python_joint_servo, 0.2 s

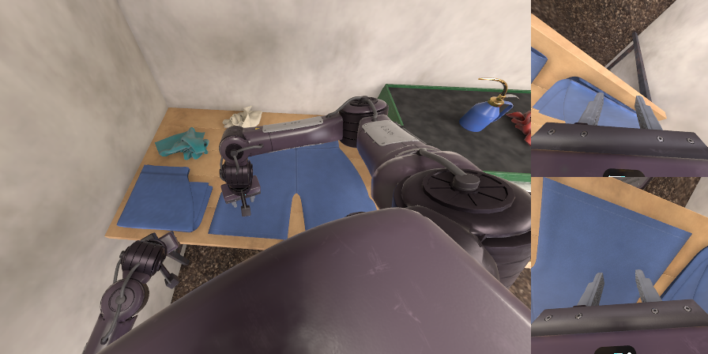R joints 62 38 -86 102 -79 -29 163, 419 -135 869, 9 -2 -100, 22 98 0, 50. L joints -9 31 -33 117 0 -73 47, 423 150 853, 45 4 -89, -7 100 1, 50. Torso joints 813. Base. Head -32 57. Camera 114 -36 1510, 46 -28 -84, -52 -85 0
right.servo_j([1.083, 0.666, -1.510, 1.784, -1.375, -0.510, 2.847])
right.gripper.move(0.050)
left.servo_j([-0.153, 0.534, -0.574, 2.037, 0.004, -1.268, 0.817])
left.gripper.move(0.050)
torso.move(0.813)
base.move(0.000, 0.000, 0.000)
head.move(-0.551, 0.999)

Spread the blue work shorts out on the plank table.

right.servo_j([1.099, 0.711, -1.483, 1.700, -1.340, -0.498, 2.777])
left.servo_j([-0.167, 0.384, -0.468, 2.007, -0.155, -1.332, 0.718])
